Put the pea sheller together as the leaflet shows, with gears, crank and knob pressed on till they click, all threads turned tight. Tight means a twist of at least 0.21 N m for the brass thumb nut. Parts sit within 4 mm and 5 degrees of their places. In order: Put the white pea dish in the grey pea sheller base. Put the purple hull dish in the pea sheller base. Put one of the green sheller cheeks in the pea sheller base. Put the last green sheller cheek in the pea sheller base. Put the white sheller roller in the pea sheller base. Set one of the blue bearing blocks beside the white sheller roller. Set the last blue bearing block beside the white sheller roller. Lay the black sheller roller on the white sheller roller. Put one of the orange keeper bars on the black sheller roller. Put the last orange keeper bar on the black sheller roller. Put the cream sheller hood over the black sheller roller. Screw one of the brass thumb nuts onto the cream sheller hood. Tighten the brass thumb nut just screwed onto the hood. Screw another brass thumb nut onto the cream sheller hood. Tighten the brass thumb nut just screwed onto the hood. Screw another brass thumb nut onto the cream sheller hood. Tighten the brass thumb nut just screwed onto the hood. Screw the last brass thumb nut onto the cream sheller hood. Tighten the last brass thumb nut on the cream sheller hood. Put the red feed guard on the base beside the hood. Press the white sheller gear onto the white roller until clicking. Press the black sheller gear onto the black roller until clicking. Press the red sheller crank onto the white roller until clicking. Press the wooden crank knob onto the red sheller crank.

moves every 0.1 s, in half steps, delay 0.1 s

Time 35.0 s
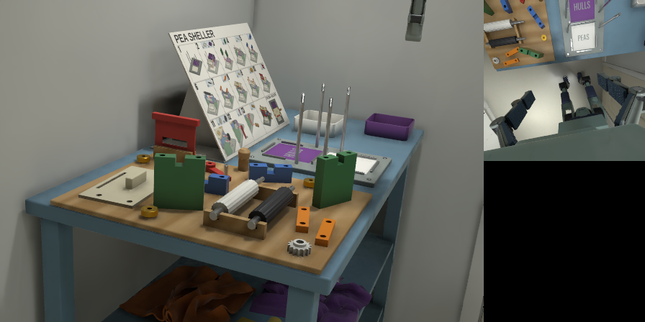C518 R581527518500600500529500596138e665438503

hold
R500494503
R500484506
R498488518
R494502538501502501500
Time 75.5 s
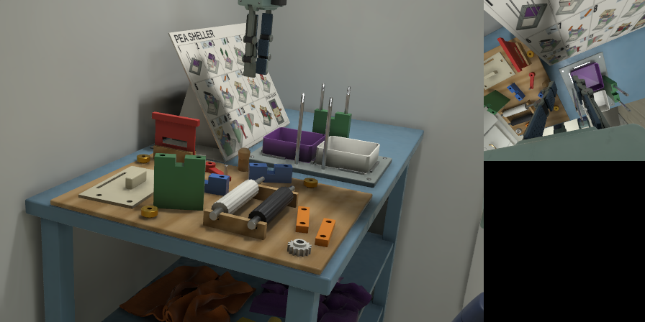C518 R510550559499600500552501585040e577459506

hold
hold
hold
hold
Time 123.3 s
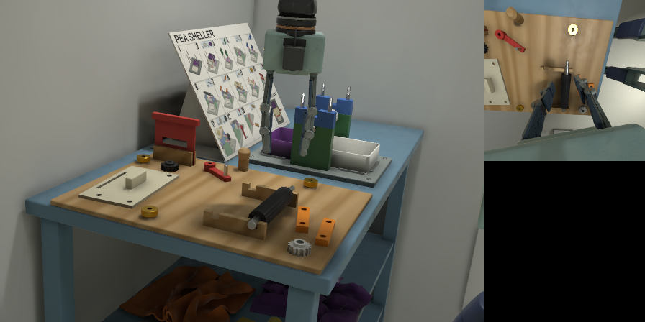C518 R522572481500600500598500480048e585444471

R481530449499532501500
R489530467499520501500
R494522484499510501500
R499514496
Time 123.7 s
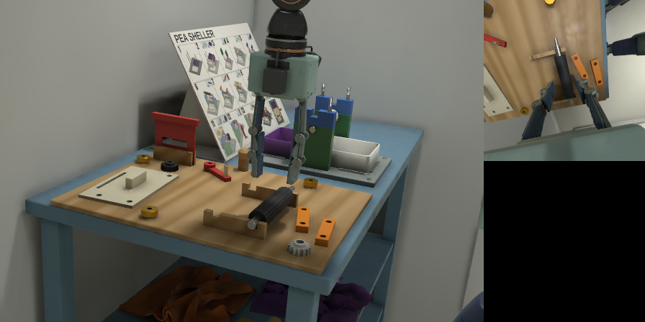C518 R519578472499600499592500460048e580446469

hold
R500502500
hold
hold
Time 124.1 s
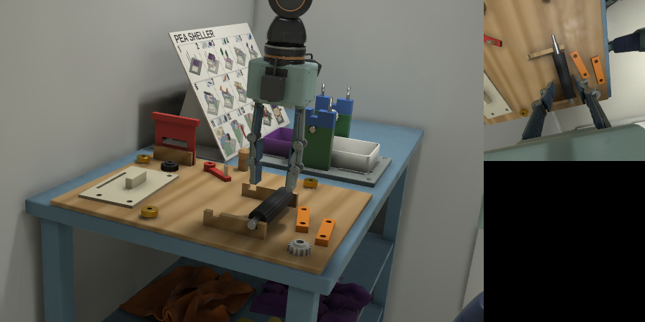C518 R518580471499600499591500459048e579447469

hold
R501508501
R501516501501500499500
R501528501
R500534500
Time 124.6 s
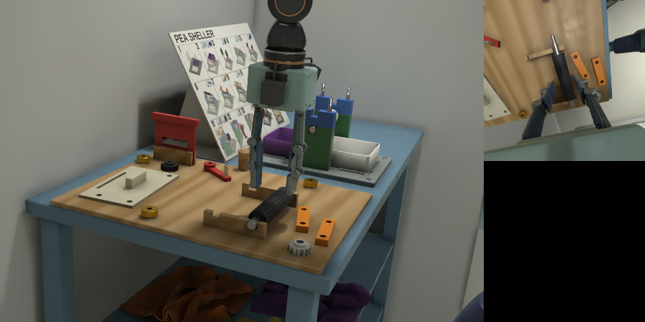C518 R519583471500600499591500459048e576448469

R503538500
R503536500
R500526500
R499514499
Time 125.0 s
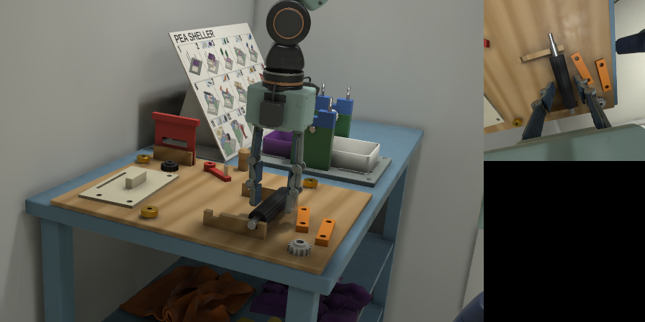C518 R519591471500600499591500459048e571451469

R499506499
R500502500
hold
R500500500500500500460
R500500500500500500460
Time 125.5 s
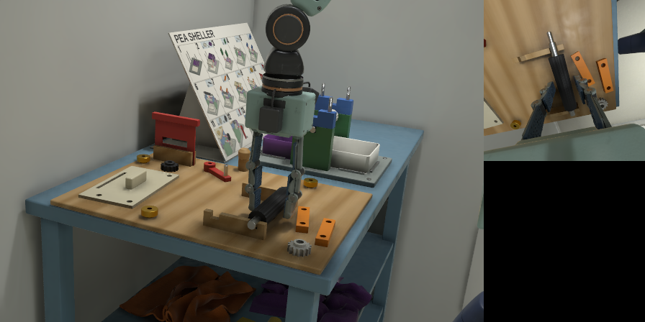C518 R519592471500600499591500459048e571451469

R500500500500500500460
R500500500500500500461
hold
hold
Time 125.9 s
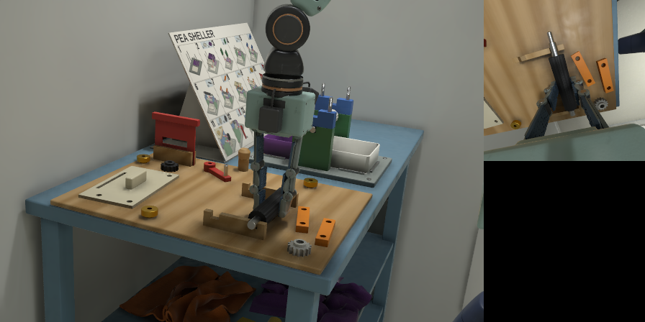C518 R519592471500600499591500459031e571451469

hold
hold
R500486500
R501468501
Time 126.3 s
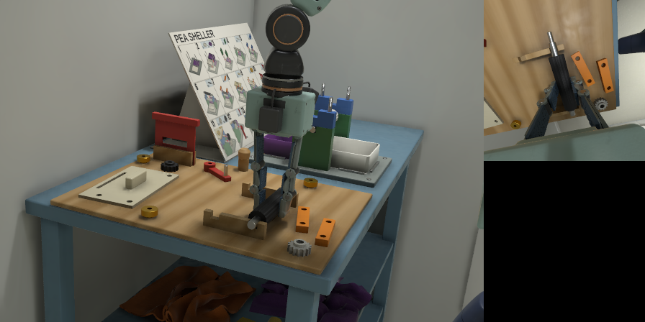C518 R519592471500600499591500459030e571451469

R501440504
R502416511
R510402529
R517404549
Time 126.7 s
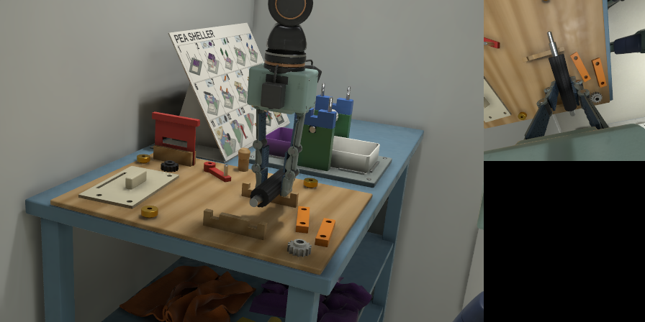C518 R519577473500600499591500459030e583445469

R525418569
R529436587
R534454598
R536468600
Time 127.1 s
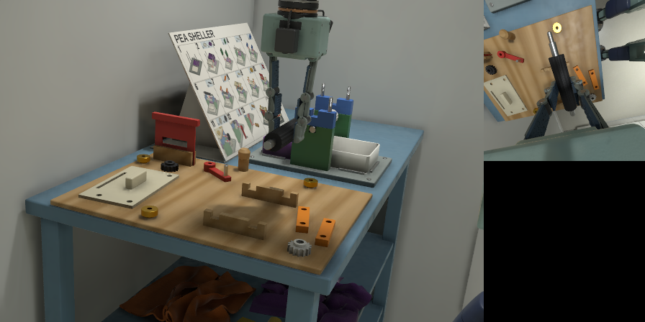C518 R525561489499600499591500459030e595441472

R537472604
R538472603
R538472603
R537474604
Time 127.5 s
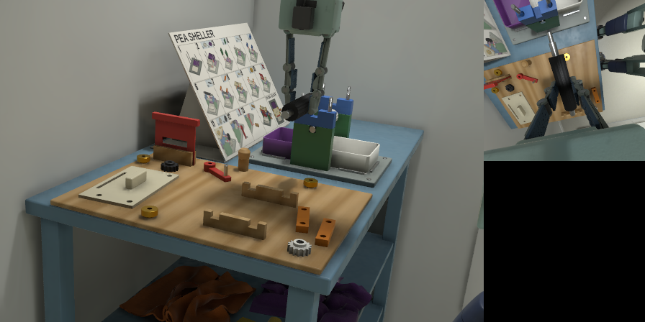C518 R532556509499600499591500459030e598440474

R537474604
R538474603
R538472603500502500500
R537474601
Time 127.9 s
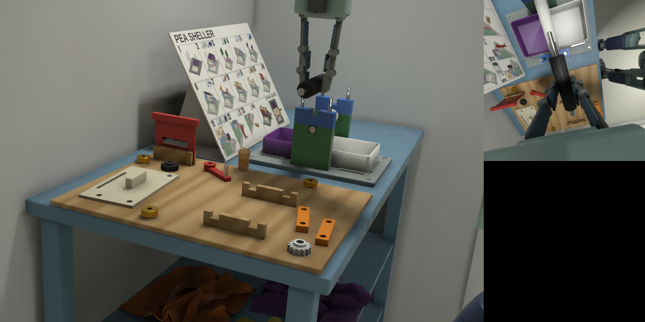C518 R540550532499600499591500459030e598441480

R536484600
R535498595
R529528577
R521554554
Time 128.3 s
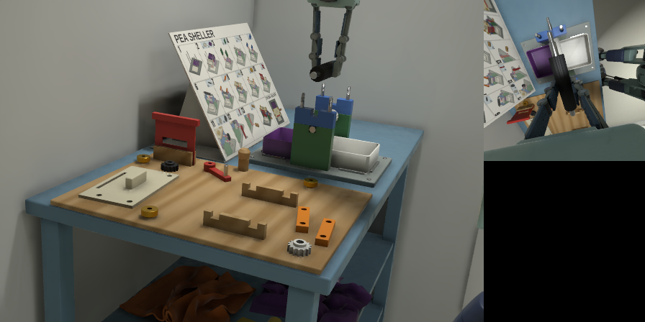C518 R548547553499600498591500459030e594444488

R510560529
R504552510
R501534501
R501518499
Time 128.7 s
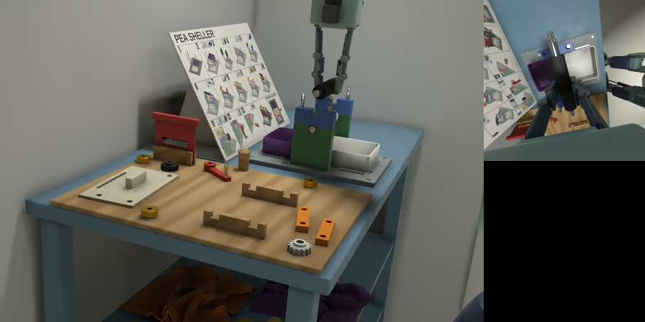C518 R551559561499600499591500458030e590448496

hold
R499500499
hold
hold
hold
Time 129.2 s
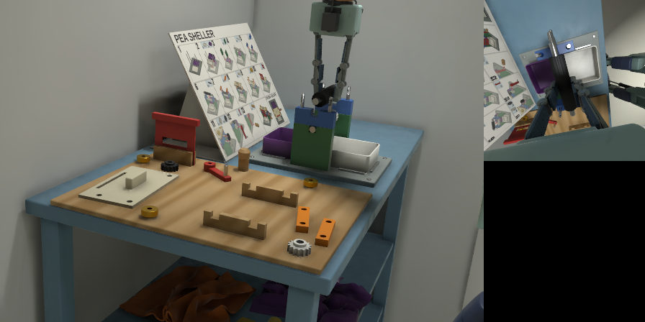C518 R551561561499600499591500458030e589448496

hold
R500502500500498500500
R499508499
R499510499
R497508500
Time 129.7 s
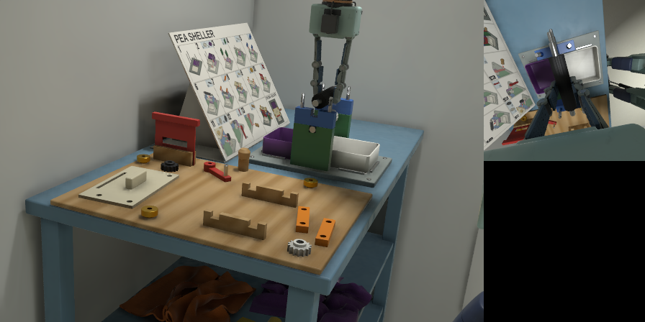C518 R550563561499600499591500459030e589449497

R500508500
R500508500
R500508500
R500508500
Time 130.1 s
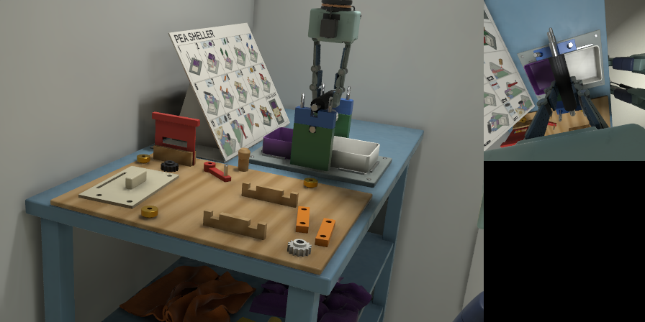C518 R550565561499600499591500459030e588449498

R501508499
R501508499
R500508500
R500508500
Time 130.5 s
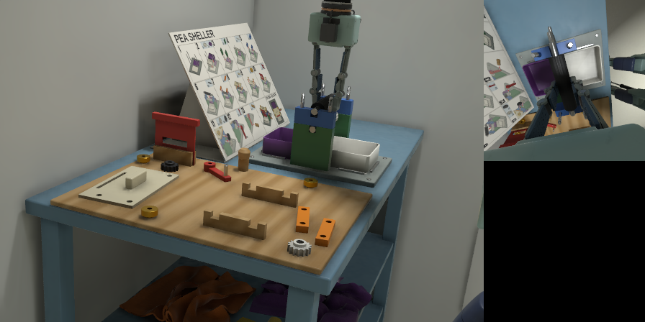C518 R550567561499600499591500459030e587450498

hold
hold
R500500500499500501500
hold
R500502500499500501517
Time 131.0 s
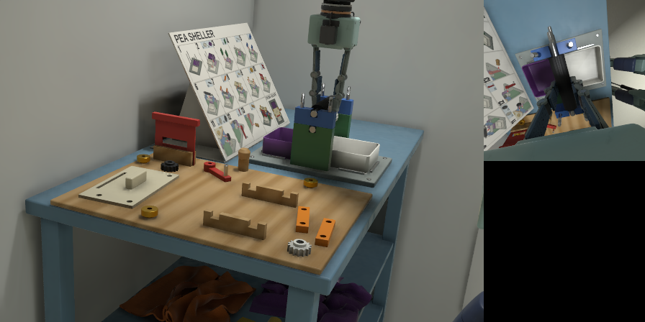C518 R550568561499600499591500459030e587450498

hold
hold
hold
hold
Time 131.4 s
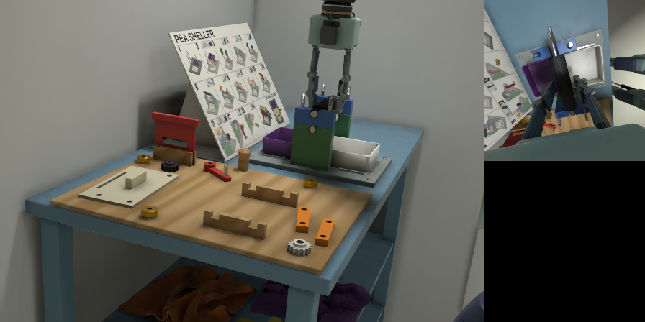C518 R550568561499600499591501459048e587450499

R499488499
R499474499
R499448499
R499426496500498500486
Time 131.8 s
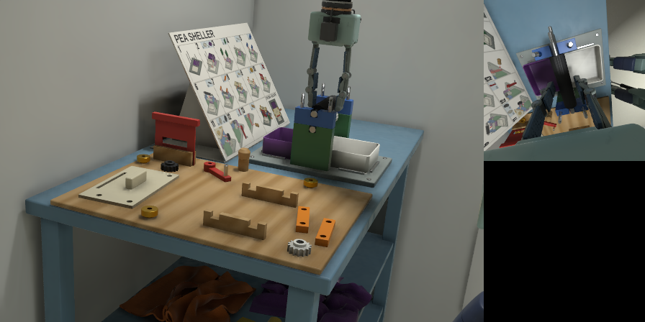C518 R550565561499600499591501459048e588449498

R497420479
R492428459500496500500
R485462433499494499500
R481496413499492499500
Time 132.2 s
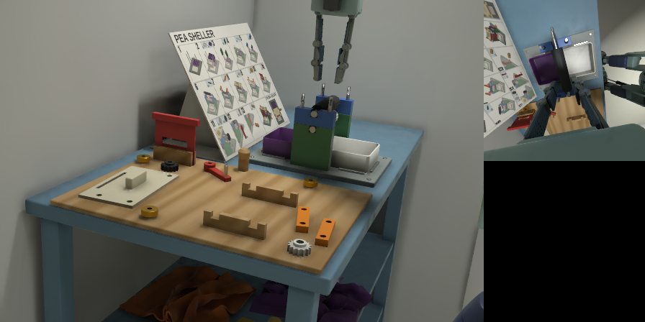C518 R549548555498600499592501462034e595443487

R478526401500490500500
R480542403500490500500
R480550403500490500500
R480550403500490500500
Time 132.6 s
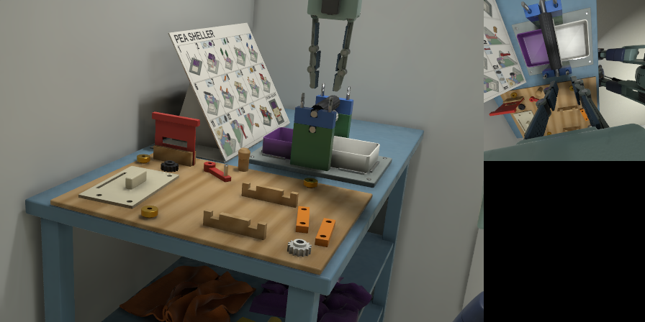C518 R545553536499600499595501467034e598441481

R480550403499490499500
R478550404499492499500
R478550404499492501500
R480550400499490501500
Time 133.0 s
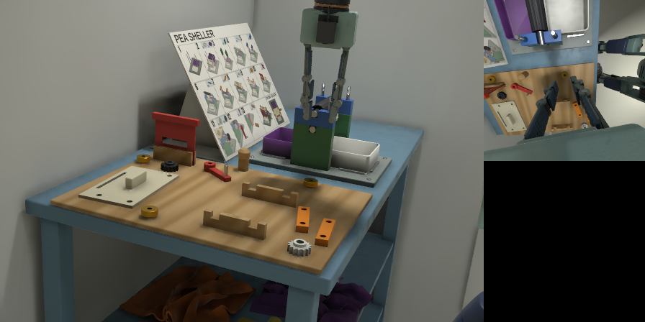C518 R540566512500600500597500475034e597440476

R480550400500490500500
R480550405500490500500
R481550407499490501500
R483544416499492501500
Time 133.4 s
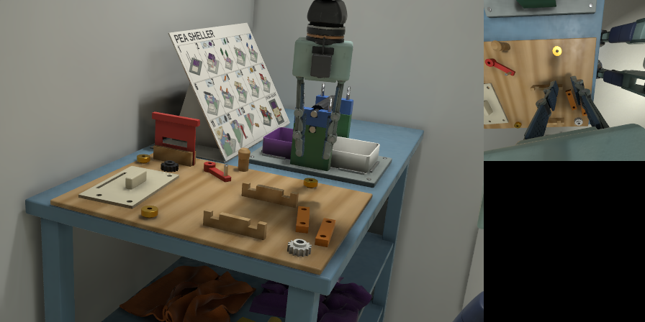C518 R536577490500600500598500483034e591442472

R488542436499494501500e465514497
R490540456499496501500e466514501
R494530478e476512503
R499516493
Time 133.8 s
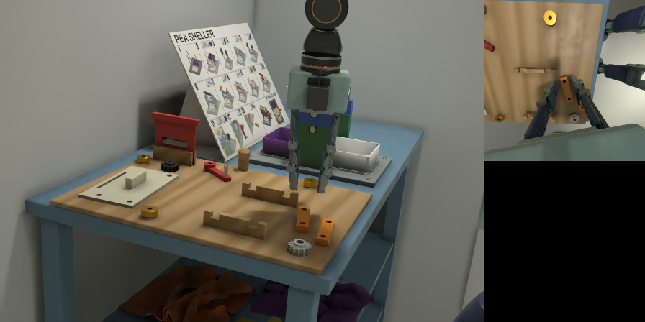C518 R533586478500600500599500486034e583445471

hold
R501502501
hold
hold
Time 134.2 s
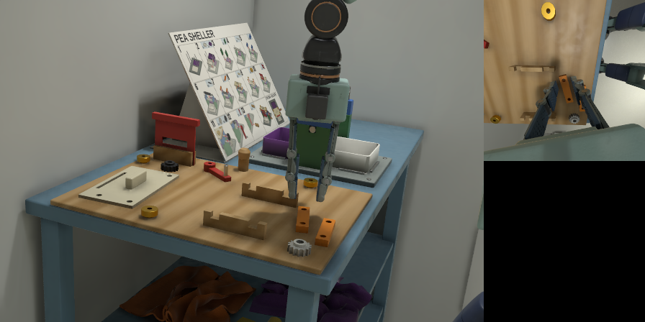C518 R534587478499600500599501486034e583445472

hold
R497508500
R497518500
R499528501500500497500
R499532501
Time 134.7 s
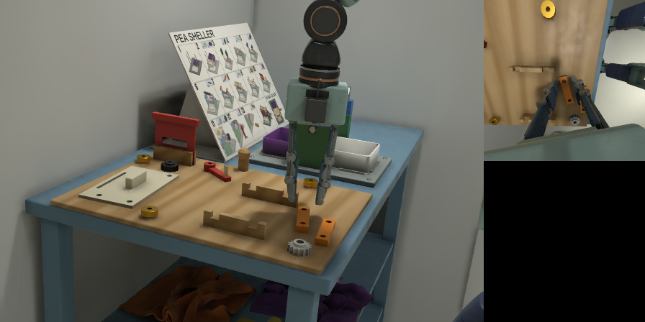C518 R533590478500600499599500486034e579447472

R499526501
R500518500
R500508500
hold
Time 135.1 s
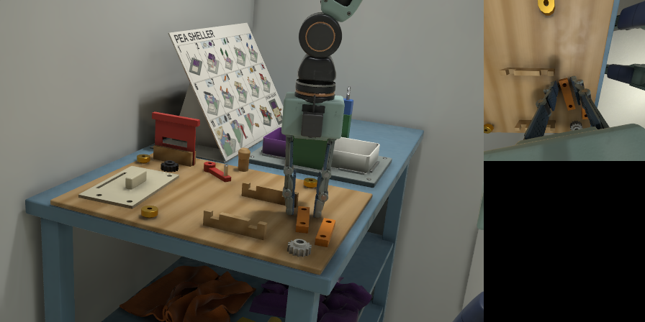C518 R533595478501600499599499486034e576449473

hold
R500500500500500500466
hold
hold
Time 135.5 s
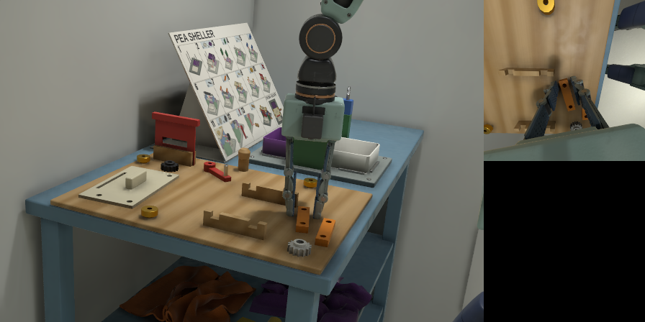C518 R533595478500600499599499486024e575449473

hold
hold
hold
hold
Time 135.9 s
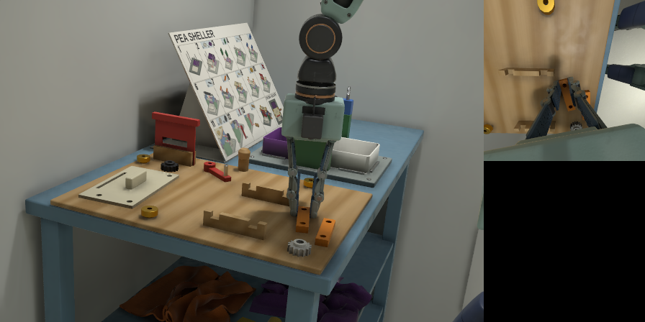C518 R533595478501600499599499486019e575449473

hold
R500486500
R500470500
R500442500
R499418501
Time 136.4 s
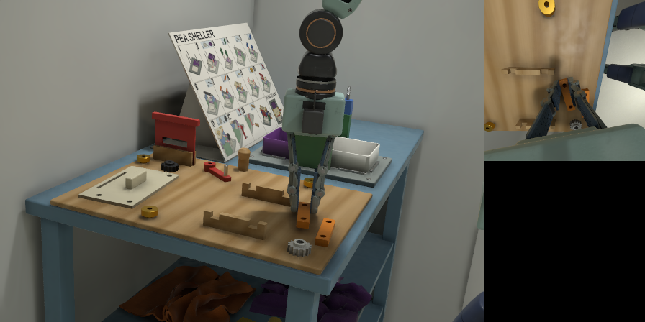C518 R533590478500600500599499486019e581446472

R501402510500496500500
R503396524500490500500
R507402547500482500500
R513420569499476499500
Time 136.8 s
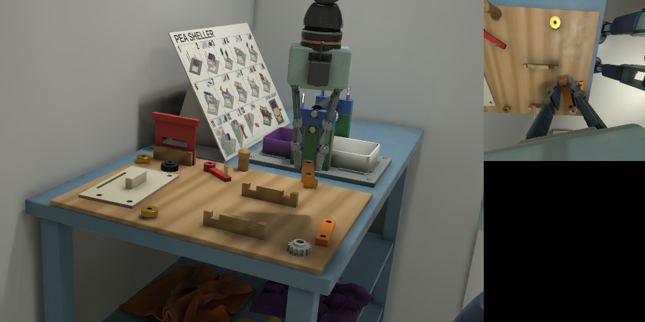C518 R533572480499600500599501490019e595441470

R515440591500470497500
R517462603501464499500
R518476610501460499500
R520482609501462499500
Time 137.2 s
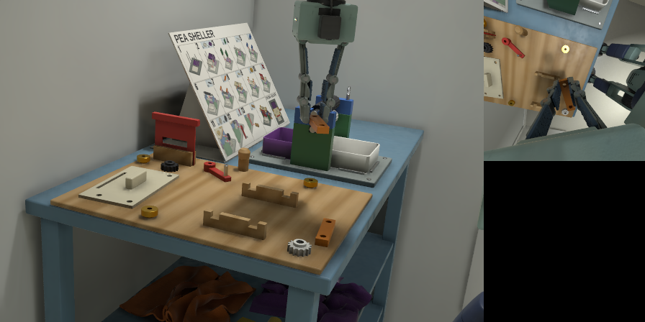C518 R537557501500600499599500516019e603439472

R521484613501462499500
R520482612501460501500
R520482609501460501500
R518484607501462499500
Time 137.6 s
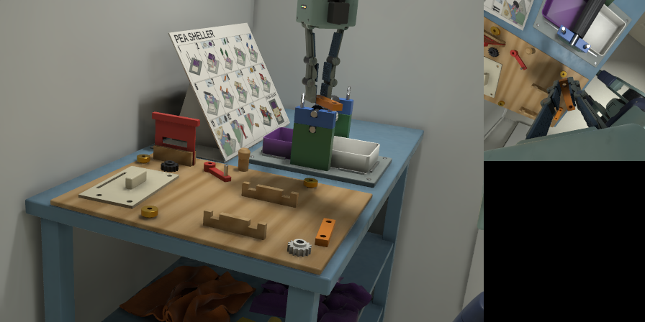C518 R541553526499600499590501544019e600441479

R518484607501460499500
R518484610503460500500
R520482609503462500500
R521482610501460499500
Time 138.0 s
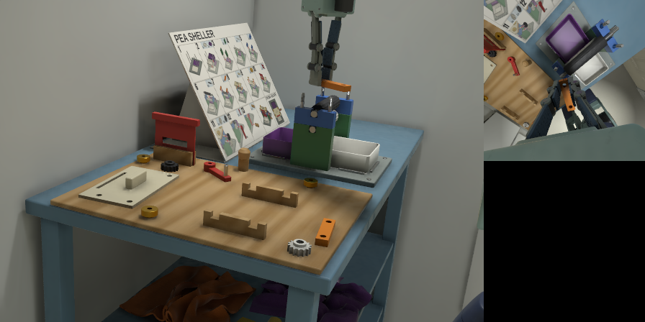C518 R545549550500600500573500568019e595444490

R520484606500462500500
R519486604501462501500
R515494589503468500500
R512504570501474499500
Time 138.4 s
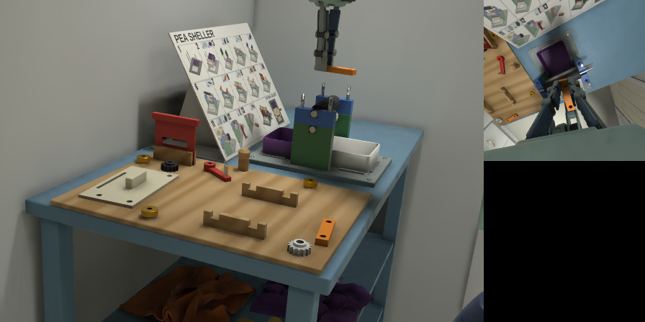C518 R549546573500600499551501586019e592451503

R506524546501482499500
R503538524503490500500
R502532509
R501518501
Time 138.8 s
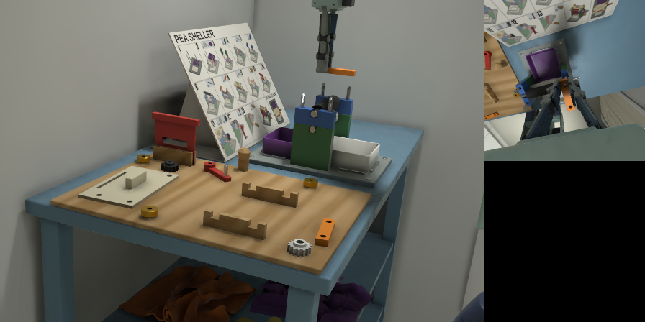C518 R550552582500600500540500592019e590454509

hold
hold
hold
hold
hold
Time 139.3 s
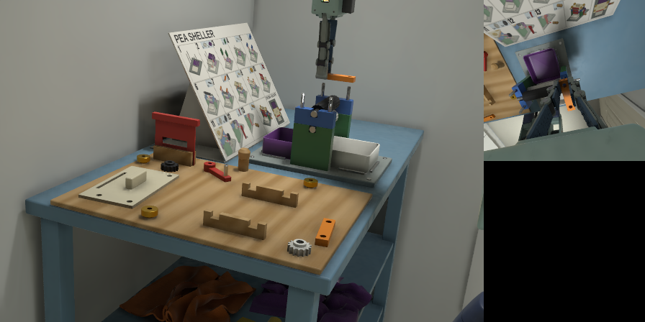C518 R550553582500600501540499591019e590455509

R500502500499500501500
R501506499
R504510499499500501500
R503512500
R501512499
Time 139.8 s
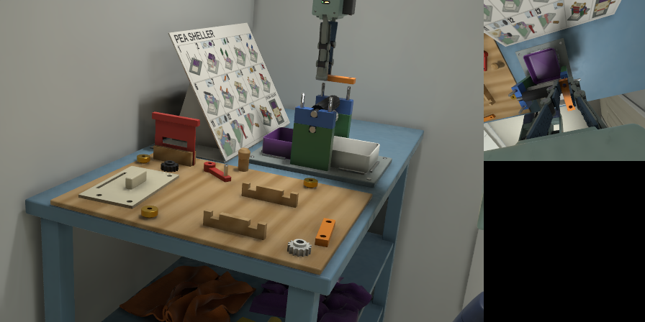C518 R551554582499600500540500592019e590455509

R500510500
R500510500
R500512500
R500512500
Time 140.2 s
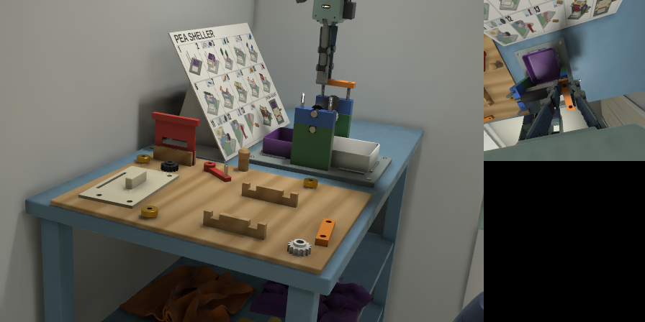C518 R551556582499600500540501592019e590455510

R500510500
R500508500
R500508500
R500510500
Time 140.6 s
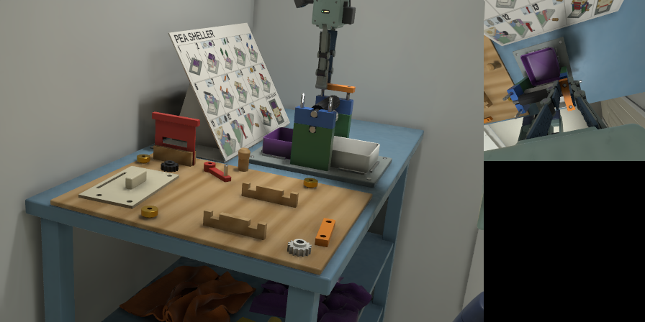C518 R551559581499600500540501591019e589456511

R500512500
R500510500
R500500500
hold
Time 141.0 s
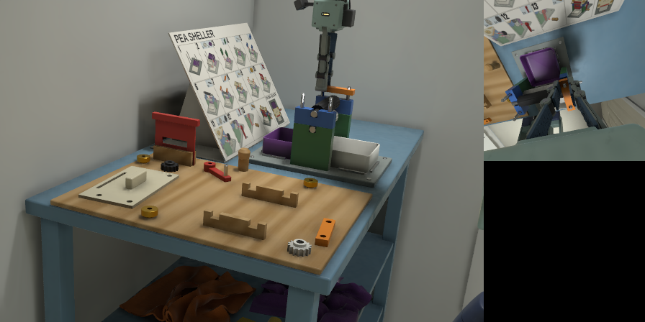C518 R551560581499600500540500591019e589456511

hold
hold
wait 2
R499498499
R499496499
